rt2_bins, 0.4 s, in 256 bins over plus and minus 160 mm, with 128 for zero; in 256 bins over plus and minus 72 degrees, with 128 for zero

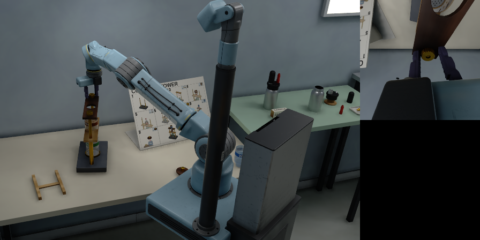R 747 -47 295, 0 -2 -100, 30 95 -1, 34. Base. Camera -627 1089 1159, 54 -69 -49, -76 -64 6

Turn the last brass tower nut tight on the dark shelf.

0 138 130 128 128 129 210 133 128 128 128
